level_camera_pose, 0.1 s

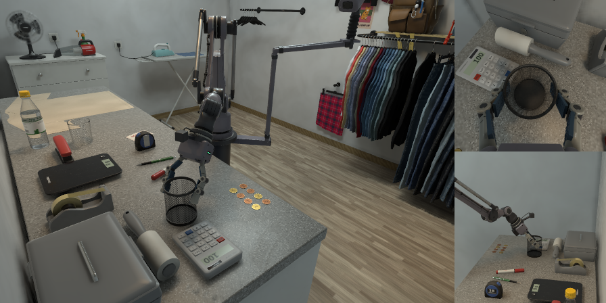R -110 416 584, -30 76 -57, -88 0 47, 78. Camera 488, 1 45 89, 100 -2 0
R473604396470576443412500547078

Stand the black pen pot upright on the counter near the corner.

R473600396470576443412500547075
